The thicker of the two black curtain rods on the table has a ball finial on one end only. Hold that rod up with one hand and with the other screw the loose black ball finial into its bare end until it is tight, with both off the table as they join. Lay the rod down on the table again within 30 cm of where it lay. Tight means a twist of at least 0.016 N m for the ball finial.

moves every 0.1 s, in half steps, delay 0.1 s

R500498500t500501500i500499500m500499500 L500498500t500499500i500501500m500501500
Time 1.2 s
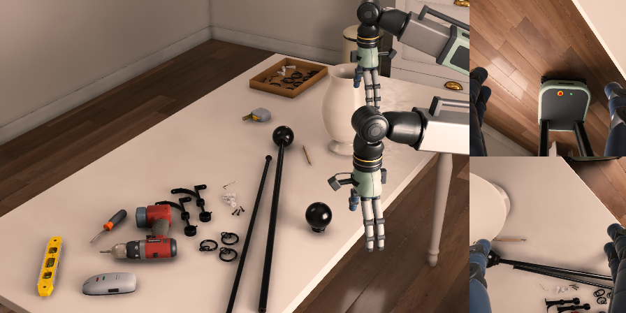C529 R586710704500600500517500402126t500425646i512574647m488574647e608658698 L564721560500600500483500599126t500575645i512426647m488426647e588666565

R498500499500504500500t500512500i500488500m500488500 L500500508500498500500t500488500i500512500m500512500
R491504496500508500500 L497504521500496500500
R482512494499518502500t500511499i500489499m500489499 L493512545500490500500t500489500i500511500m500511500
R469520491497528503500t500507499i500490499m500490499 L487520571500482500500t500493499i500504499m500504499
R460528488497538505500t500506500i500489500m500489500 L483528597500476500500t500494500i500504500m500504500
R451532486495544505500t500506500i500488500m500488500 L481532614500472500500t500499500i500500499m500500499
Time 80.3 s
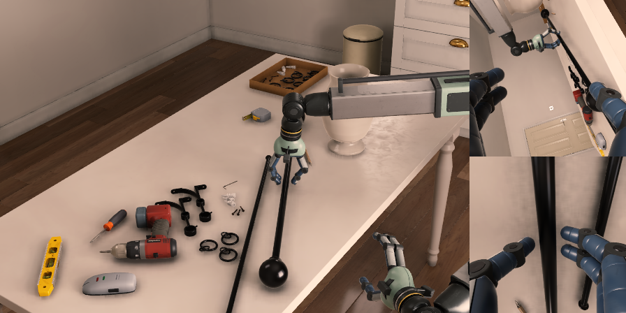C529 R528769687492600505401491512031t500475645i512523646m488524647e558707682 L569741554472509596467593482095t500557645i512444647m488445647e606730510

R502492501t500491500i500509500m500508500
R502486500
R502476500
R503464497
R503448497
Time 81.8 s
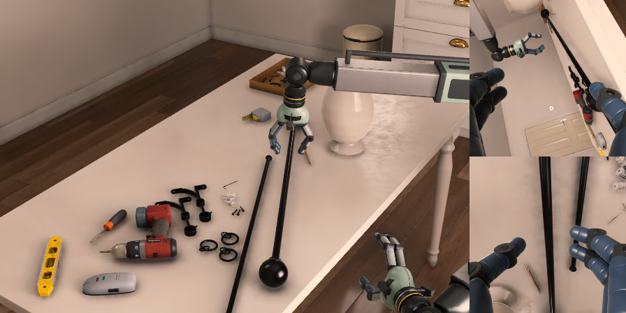C529 R531742685492600505401491512049t500466645i512532646m488532647e561683681 L569741554472509596467593482095t500557645i512444647m488445647e606730510

hold
hold
hold
hold
hold
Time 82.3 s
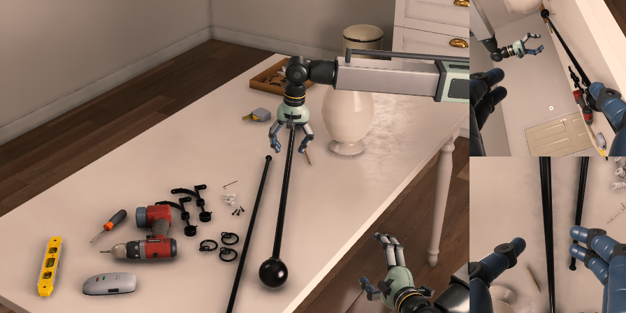C529 R531742685492600505401491512049t500466645i512532646m488532647e561683681 L569741554472509596467593482095t500557645i512444647m488445647e606730510

hold
hold
hold
hold
hold
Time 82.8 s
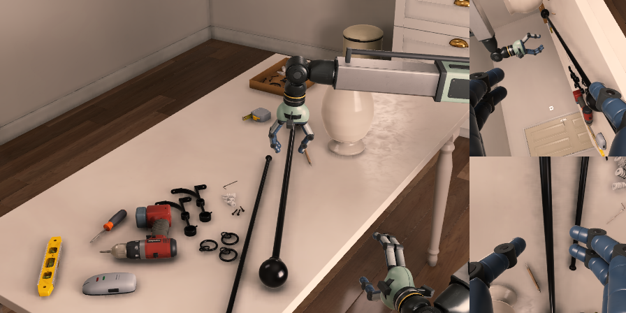C529 R531742685492600505401491512049t500466645i512532646m488532647e561683681 L569741554472509596467593482095t500557645i512444647m488445647e606730510

done
